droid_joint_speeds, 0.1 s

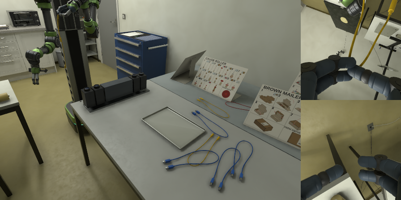R joints 38 -3 96 -15 -107 -22, 370 -479 833, 30 -23 -92, 91 -21 35, 21, tips 0 -20 129, 12 19 130, -12 18 130. L joints -36 33 122 16 -99 -102, 450 -220 1340, -17 -88 -45, 95 -2 -31, 0, tips 0 4 129, 12 -1 130, -12 -3 131. Torso joints 722. Base. Camera 1931 -592 1479, -66 55 -51, 63 77 3

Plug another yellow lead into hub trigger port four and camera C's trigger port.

[0.00, 0.00, 0.00, 0.00, 0.00, 0.00, 0.83, 0.000, 0.000, 0.000, 0.000, 0.000, 0.000, 0.000, 0.000, 0.000, 0.00, 0.01, -0.02, 0.00, 0.01, 0.00, 1.00, 0.000, 0.000, 0.000, 0.000, 0.000, 0.000, 0.000, 0.000, 0.000, 0.000, 0.000, 0.000, 0.00]
